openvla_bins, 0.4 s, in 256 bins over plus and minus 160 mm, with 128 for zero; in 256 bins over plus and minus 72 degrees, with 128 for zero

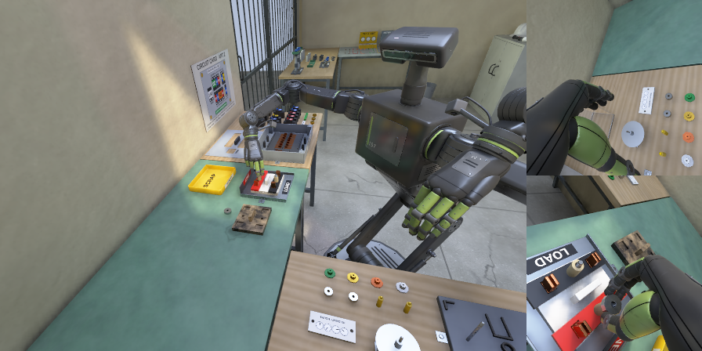R -18 -21 1086, 8 81 58, 14 57 -81, 22, tips 14 29 124, 24 65 126, 6 67 125, -10 42 57, -22 41 52. L 328 76 478, 8 81 58, 93 -27 25, 96, tips 15 12 123, 21 -106 124, 4 -106 125, -13 -107 122, -28 -104 102. Base. Camera 1537, -8 -81 -58

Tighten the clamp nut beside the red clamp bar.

129 128 126 132 175 161 18 128 128 128 128 128 128 128 128 128 128 128 128 128 128 128 128 128 128 128 128 128 255 128 128 128 128 128 128 128 128 128 128 128 128 128 128 128 128 128 128
